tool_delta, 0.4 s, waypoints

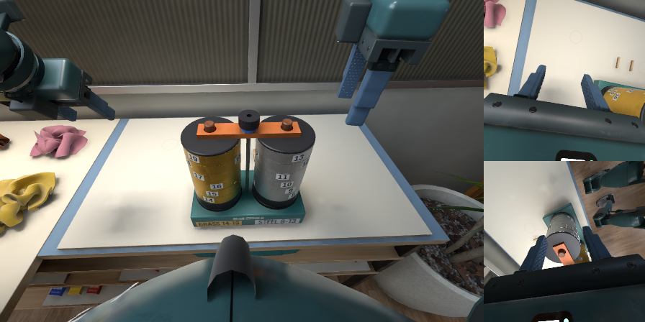R 153 153 257, 1 100 0, -16 0 -99, 60. L -279 215 320, -1 84 54, 100 0 3, 60. Base. Head -2 47. Camera 480, 0 73 68, 100 0 0

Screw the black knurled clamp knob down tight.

done
